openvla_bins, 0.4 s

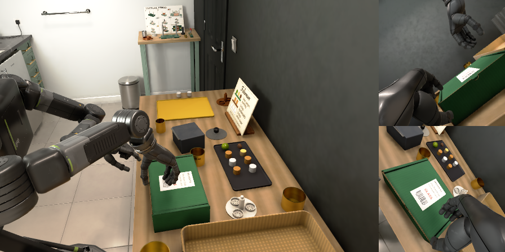R -98 157 840, -17 91 38, 83 -7 55, 50, tips 15 15 124, 21 80 125, 4 79 125, -13 79 122, -27 82 109. L -205 134 1015, 72 60 35, -69 61 38, 31, tips 15 -15 125, 15 -79 126, 7 -43 74, -10 -40 66, -22 -39 59. Base. Camera 731, -3 -86 -51

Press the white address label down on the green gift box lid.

122 118 66 123 132 129 135 128 128 128 128 128 128 128 128 128 128 128 128 128 128 128 118 89 141 128 128 132 83 128 128 128 128 128 128 128 128 128 128 128 128 128 128 128 128 128 128
